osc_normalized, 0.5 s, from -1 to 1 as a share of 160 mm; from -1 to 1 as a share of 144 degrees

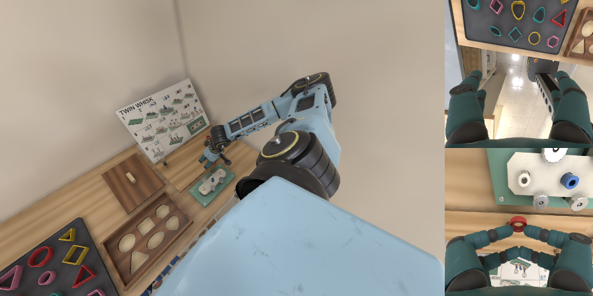R 382 -388 75, 32 -4 -95, 10 100 -1, 12, tips 19 -15 108, 19 14 108, -19 6 108, -19 -5 108. L 327 363 289, 0 0 -100, 0 -100 0, 112, tips 19 66 131, 19 -66 131, -19 -66 131, -19 66 131. Base. Head -56 51. Camera 95 -64 687, 35 -53 -77, -83 -56 0

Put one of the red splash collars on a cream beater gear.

[-0.199, 0.062, -0.043, 0.000, -0.002, 0.017, 1.00, 0.000, -0.019, 0.012, 0.000, 0.025, 0.019, 0.000, 0.023, 0.018, 0.000, -0.024, 0.018, 0.000, 0.000, 0.000, 0.000, 0.000, 0.000, -1.00, 0.000, 0.000, 0.000, 0.000, 0.000, 0.000, 0.000, 0.000, 0.000, 0.000, 0.000, 0.000, 0.000, 0.000, 0.000, 0.000, 0.000]
